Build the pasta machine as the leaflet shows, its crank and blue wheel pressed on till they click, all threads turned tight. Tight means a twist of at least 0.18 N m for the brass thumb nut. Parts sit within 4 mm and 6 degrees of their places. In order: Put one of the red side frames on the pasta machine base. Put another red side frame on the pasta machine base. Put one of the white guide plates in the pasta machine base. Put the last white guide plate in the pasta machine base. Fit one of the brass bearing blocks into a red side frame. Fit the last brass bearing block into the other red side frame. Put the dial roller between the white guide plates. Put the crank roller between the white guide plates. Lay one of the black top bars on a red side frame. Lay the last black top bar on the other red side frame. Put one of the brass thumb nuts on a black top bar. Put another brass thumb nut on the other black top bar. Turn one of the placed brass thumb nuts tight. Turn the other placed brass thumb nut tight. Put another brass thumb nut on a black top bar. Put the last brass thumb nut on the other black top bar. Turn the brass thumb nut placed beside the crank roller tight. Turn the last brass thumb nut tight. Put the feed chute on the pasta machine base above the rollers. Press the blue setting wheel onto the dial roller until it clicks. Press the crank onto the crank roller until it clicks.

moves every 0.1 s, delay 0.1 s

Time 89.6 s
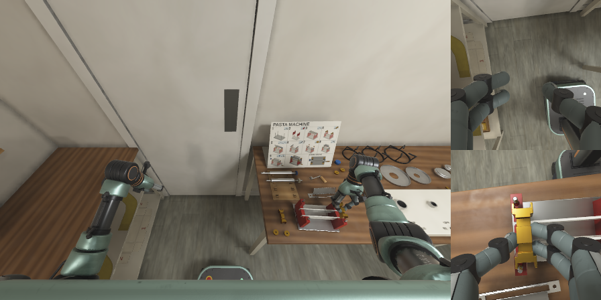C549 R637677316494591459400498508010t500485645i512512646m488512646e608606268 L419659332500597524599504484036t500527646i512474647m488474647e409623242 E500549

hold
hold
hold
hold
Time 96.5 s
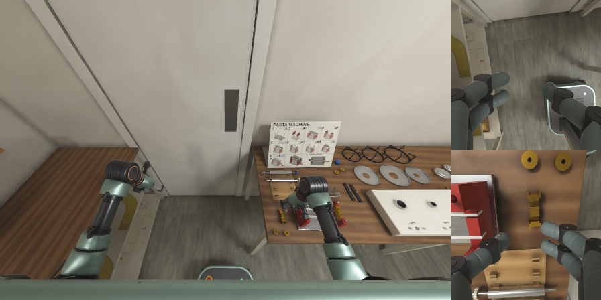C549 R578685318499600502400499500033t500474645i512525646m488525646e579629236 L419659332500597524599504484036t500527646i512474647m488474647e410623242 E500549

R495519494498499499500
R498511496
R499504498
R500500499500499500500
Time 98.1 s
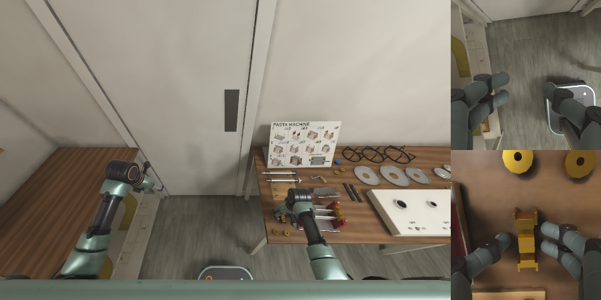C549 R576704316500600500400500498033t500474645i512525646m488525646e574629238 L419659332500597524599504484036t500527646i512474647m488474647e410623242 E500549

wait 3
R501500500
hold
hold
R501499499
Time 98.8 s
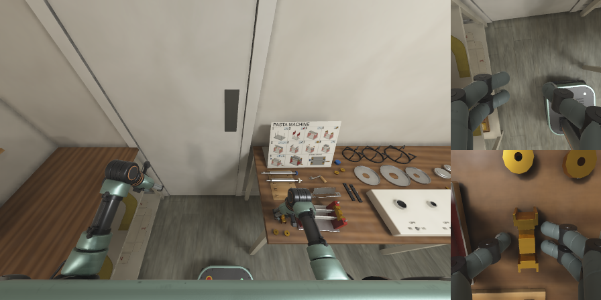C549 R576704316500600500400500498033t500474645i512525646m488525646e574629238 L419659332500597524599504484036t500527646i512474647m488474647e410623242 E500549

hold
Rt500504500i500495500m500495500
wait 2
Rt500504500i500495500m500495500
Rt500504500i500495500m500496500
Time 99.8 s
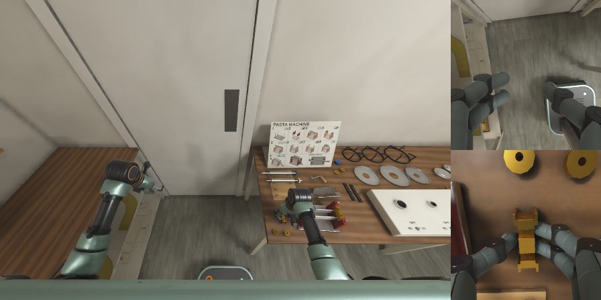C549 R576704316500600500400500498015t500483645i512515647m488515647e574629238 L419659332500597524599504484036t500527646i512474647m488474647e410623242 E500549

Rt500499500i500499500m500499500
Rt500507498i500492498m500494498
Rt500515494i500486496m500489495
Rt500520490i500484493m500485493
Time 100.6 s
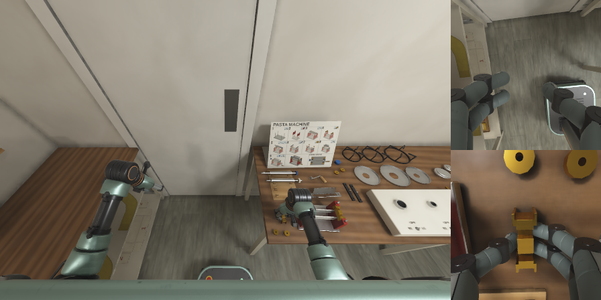C549 R576704316500600500400500498010t500485644i512513646m488512646e574629238 L419659332500597524599504484036t500527646i512474647m488474647e410623242 E500549

hold
R500487499
R502474499500501500500
R512461501500503500500
R522453503501504501500
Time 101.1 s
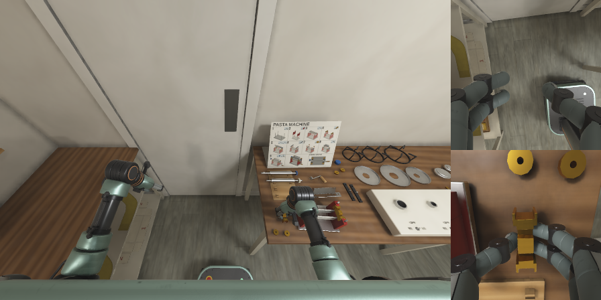C549 R578695316500600500400500500010t500485644i512513646m488512646e578629237 L419659332500597524599504484036t500527646i512474647m488474647e410623242 E500549

R526452503501504501500
R525456500500504501500
R520467499
R515479498499502500500
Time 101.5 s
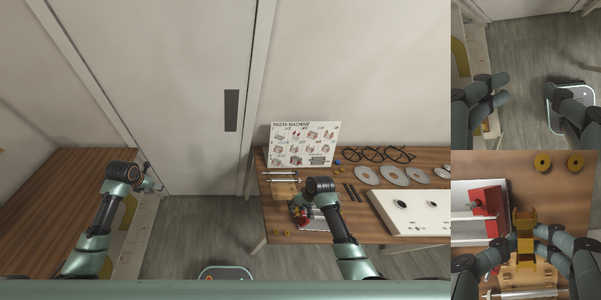C549 R587678317499600501400499505010t500485644i512513646m488512646e592624237 L419659332500597524599504484036t500527646i512474647m488474647e409623242 E500549

R507490498
hold
hold
R500499499
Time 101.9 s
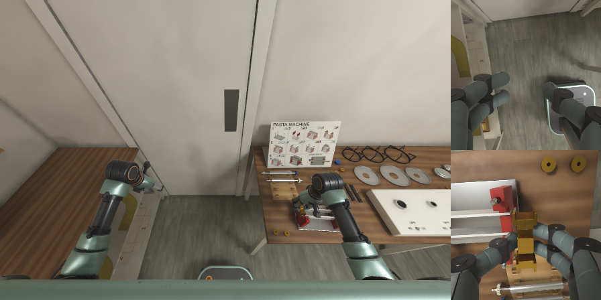C549 R589676317499600500400499506010t500485644i512513646m488512646e595623237 L419659332500597524599504484036t500527646i512474647m488474647e409623242 E500549

R502499499
R510500499502499501500
R518501498503497502500
R520503497503497501500
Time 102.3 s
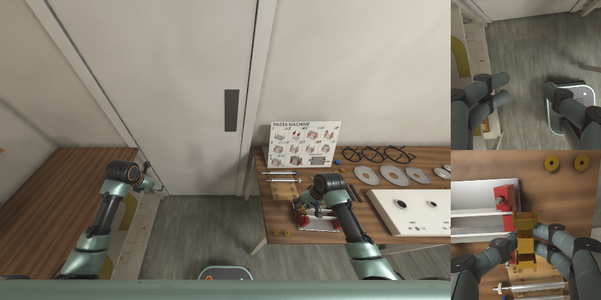C549 R593676317498600502400498504010t500485644i512513646m488512646e600620236 L419659332500597524599504484036t500527646i512474647m488474647e410623242 E500549

R515504498503498501500
R507502499
R502500499
hold
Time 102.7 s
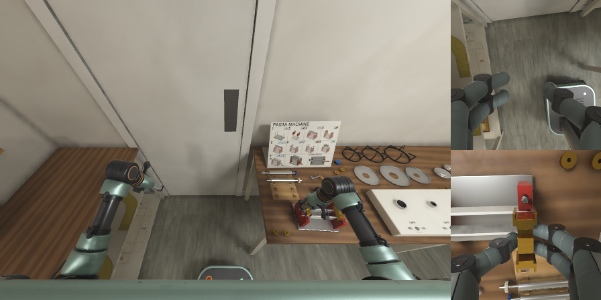C549 R597678317497600504400497502010t500485644i512513646m488512646e604618234 L419659332500597524599504484036t500527646i512474647m488474647e409623242 E500549

hold
hold
hold
hold
R499500499
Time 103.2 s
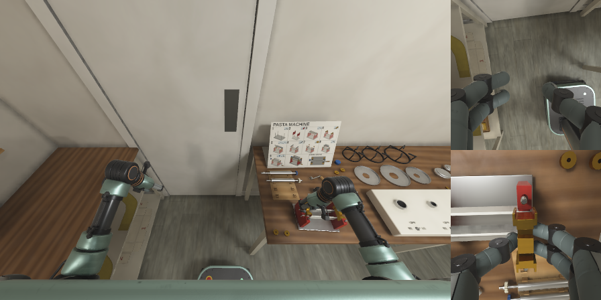C549 R597678316497600504400497502010t500485644i512513646m488512646e604618234 L419659332500597524599504484036t500527646i512474647m488474647e409623242 E500549

hold
R499500499
R500500499
R500500498
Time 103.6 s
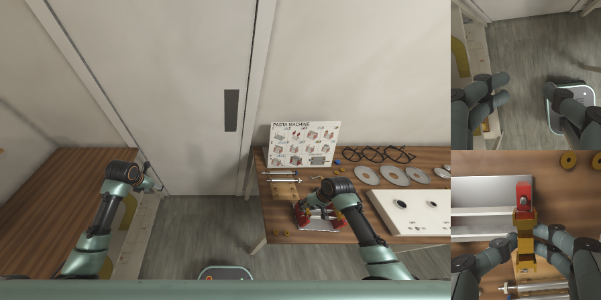C549 R597679316497600504400497502010t500485644i512513646m488512646e604618234 L419659332500597524599504484036t500527646i512474647m488474647e409623242 E500549

hold
R500499497
hold
R500500498
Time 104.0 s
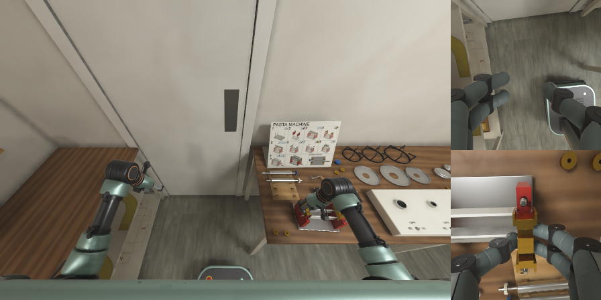C549 R597679316497600504400497502010t500485644i512513646m488512646e604618234 L419659332500597524599504484036t500527646i512474647m488474647e409623242 E500549

R499501499
R499502499
hold
hold
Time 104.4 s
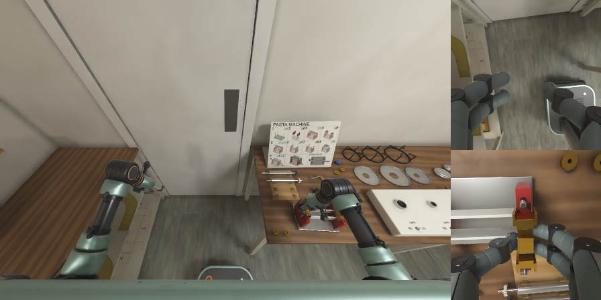C549 R597680316497600504400497503010t500485644i512513646m488512646e603619234 L419659332500597524599504484036t500527646i512474647m488474647e409623242 E500549

hold
R500499499499500500500
R500499500
R500501500498500500500
R499503500497500500500
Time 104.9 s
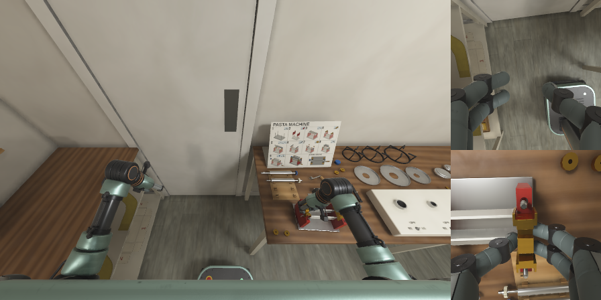C549 R597680316497600503400497503010t500485644i512513646m488512646e602619235 L419659332500597524599504484036t500527646i512474647m488474647e409623242 E500549

R499507500497500500500
R500510500498500500500
R500510499
R499507499
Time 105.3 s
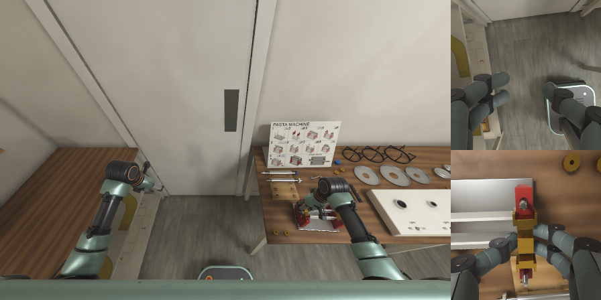C549 R597684316497600499400497503010t500485644i512513646m488512646e599621237 L419659332500597524599504484036t500527646i512474647m488474647e409623242 E500549

hold
hold
hold
hold
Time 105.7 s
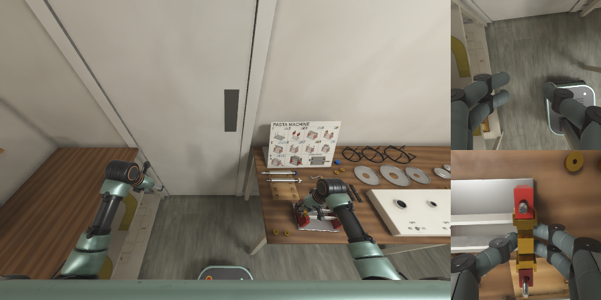C549 R597686316497600499400497503011t500485644i512513646m488513646e599621237 L419659332500597524599504484036t500527646i512474647m488474647e409623242 E500549

R500500499t500510496i500492497m500492497
Rt500501500i500499500m500499500
Rt500498500i500501500m500501500
Rt500497500i500503500m500503500
Rt500497500i500504500m500504500
hold
Ri500503500m500504500
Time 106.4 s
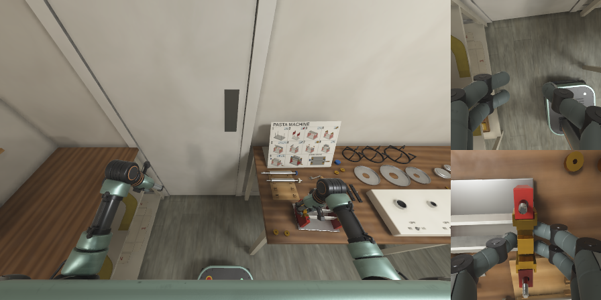C549 R597686316497600499400497503018t500482645i512517646m488516646e599621237 L419659332500597524599504484036t500527646i512474647m488474647e409623242 E500549

Rt500499500i500502500
Rt500498500i500502500
hold
Rm500501500
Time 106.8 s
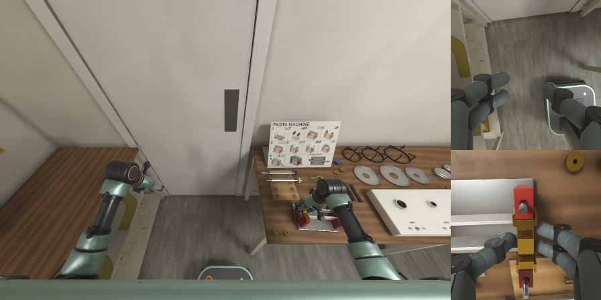C549 R597686316497600499400497503023t500479645i512520647m488519646e599621237 L419659332500597524599504484036t500527646i512474647m488474647e409623242 E500549

Rt500499501
hold
R500492499 L497500501499504501500t500497499i500502499m500502499
R500481499 L494501504498511503500t500492498i500506499m500506499
R495470505502499499500 L489503508497519505500t500496499i500502499m500502499
R486462515506498499500 L486504511496526507500t500501501i500500501m500500501
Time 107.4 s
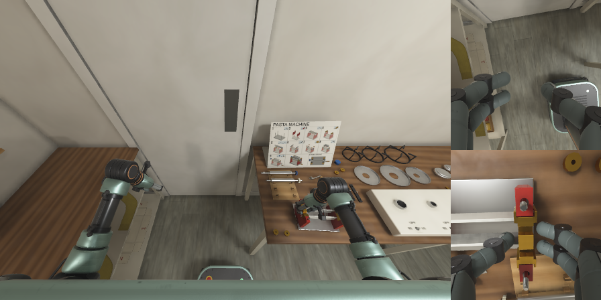C549 R597681317497600500400497503024t500479646i512520647m488520647e601620237 L418660334500598522596506474028t500522644i512477646m488477646e409623245 E500549

R479460523511497498500 L484503514495530507500t500504501i500498501m500498501
R475463527513497498500 L483503514494533507500
R477471525513497498500 L484502512494533506500
R481476520511498499500 L484501512494534505500
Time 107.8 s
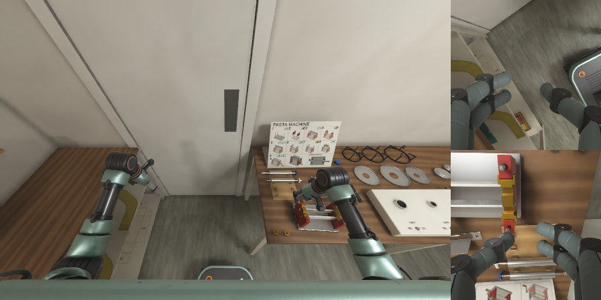C549 R588666327499599515400500498024t500479646i512520647m488520647e596622240 L411662339498599514575511435032t500525645i512476647m488476647e409621254 E500549

R489485511507499499500 L486500511494533504500
R496493504 L487499510494533503500
L489498509494532502500
L490497508494530501500
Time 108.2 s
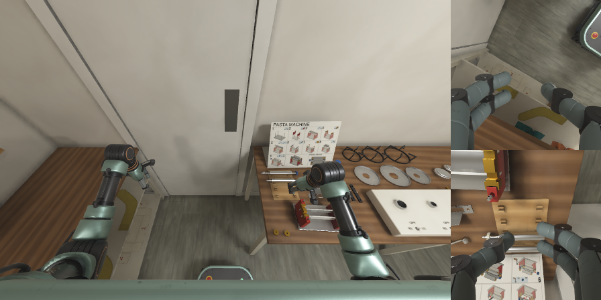C549 R584661332500597523400501497024t500479646i512520647m488520647e593624241 L405662344498600506536506407033t500526645i512476647m488476647e409618263 E500549

L492497507495526500500
R500499499 L494497505497520499500
L496498502498513499500
L498498500
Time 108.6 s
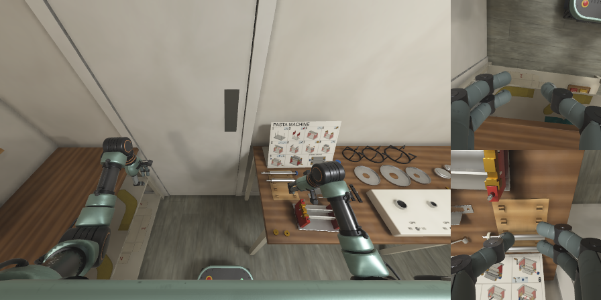C549 R584661332500597523400501497024t500479646i512520647m488520647e593623241 L402662347500600500501500400033t500526645i512476647m488476647e409615268 E500549

hold
hold
hold
hold
hold
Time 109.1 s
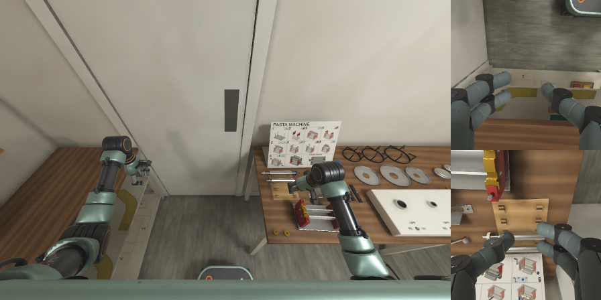C549 R584661332500597523400501497024t500479646i512520647m488520647e593623241 L402661347500600499500499400033t500526645i512476647m488476647e409615269 E500549

B500497500
B500492500
B501485500
B501479500
B501472500
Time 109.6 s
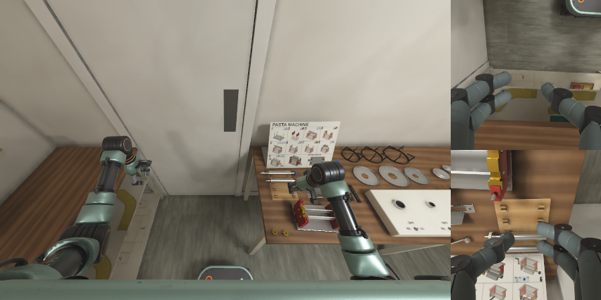C549 R585660332501597523400501497024t500479646i512520647m488520647e596623242 L402662347501600500500500400033t500526645i512476647m488476647e412615269 E500549

B501466500
B501461500
B501455500
B501451500
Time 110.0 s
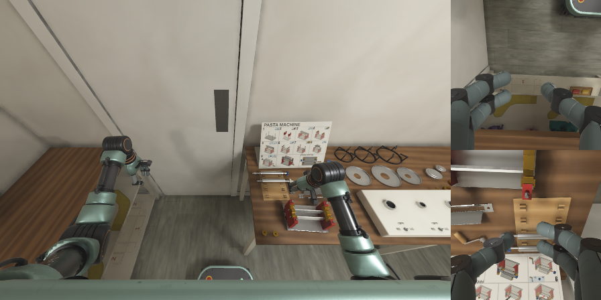C549 R584661332500597523400501497024t500479646i512520647m488520647e596623241 L402661347500600499500499400033t500526645i512476647m488476647e412615269 E500549

B502445500
B502442500
B502437500
B502434500
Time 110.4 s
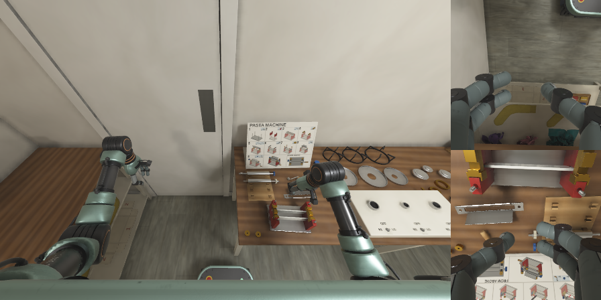C549 R585661332500597523400501497024t500479646i512520647m488520647e597623241 L402662347500600499500499400033t500526645i512476647m488476647e413615269 E500549

B502430500
B502429500
B502427500
B503426500
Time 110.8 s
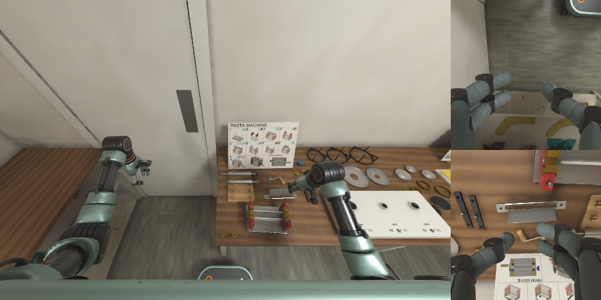C549 R584661332500597523400501497024t500479646i512520647m488520647e597623241 L402661347500600499500499400033t500526645i512476647m488476647e413615269 E500549

B503425500
B503425500
B502422501
B502424501
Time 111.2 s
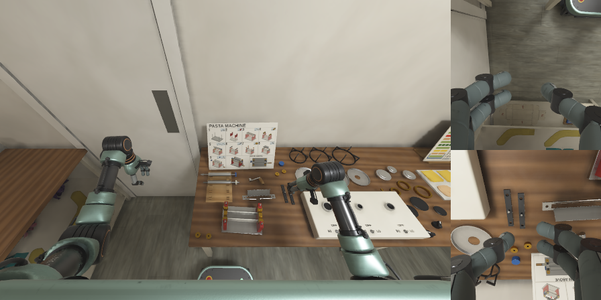C549 R584661332500597523400501497024t500479646i512520647m488520647e598623241 L402662347500600499500499400033t500526645i512476647m488476647e414615269 E500549

B502425500
L500499498 B502428499
B502428500
B502433500
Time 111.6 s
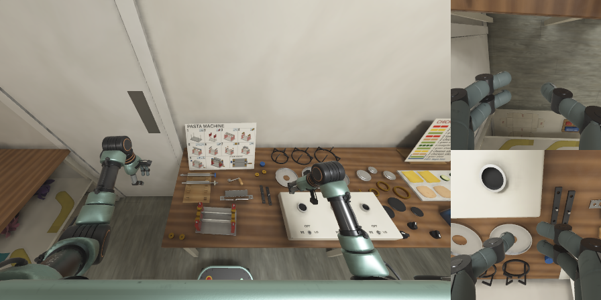C549 R584661332500597523400501497024t500479646i512520647m488520647e597623241 L401661347500600499500499400033t500526645i512476647m488476647e412615269 E500549

B502436500
B502439500
B502442500
B502448500
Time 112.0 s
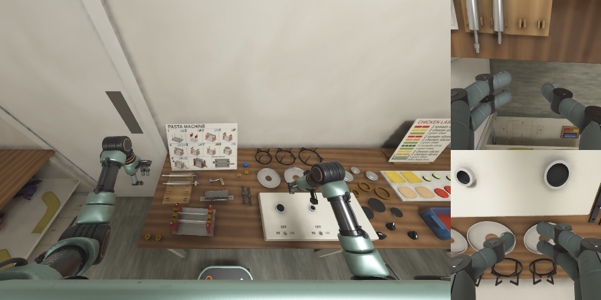C549 R584661332500597523400501497024t500479646i512520647m488520647e596623241 L402662347500600499500499400033t500526645i512476647m488476647e412615269 E500549

B502453500
B501458500
B501464500
B501470500
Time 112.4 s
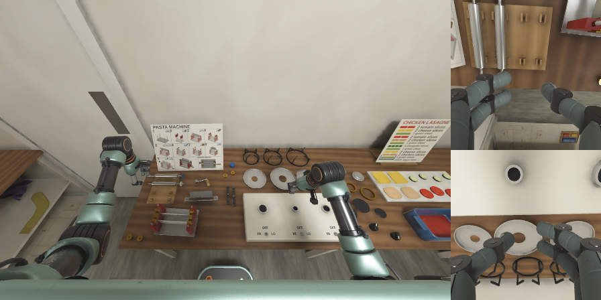C549 R584661332500597523400501497024t500479646i512520647m488520647e594623241 L401661347500600499500499400033t500526645i512476647m488476647e410615269 E500549

B501475500
B500481500
B500487500
hold
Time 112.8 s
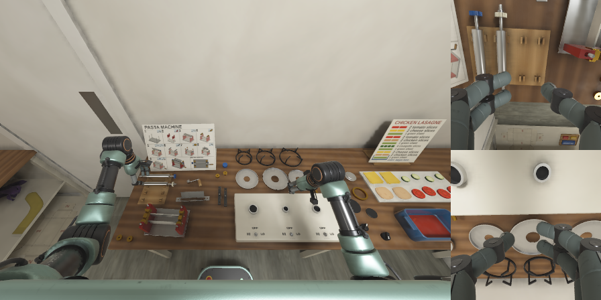C549 R584661332500597523400501497024t500479646i512520647m488520647e593623241 L401661347500600499500499400033t500526645i512476647m488476647e409615269 E500549

B506499500
B518500500
B532500500
L500502505500501500500 B543500500
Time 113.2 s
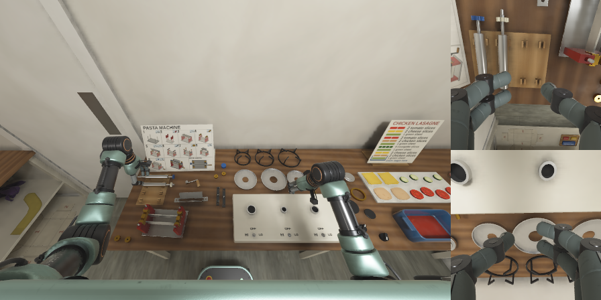C548 R584660333500597524400501497024t500479646i512520647m488520647e594624247 L402661348500600500500500400033t500526645i512476647m488476647e410615274 E500549

B549500500
B547500500
B538500500
B523500500
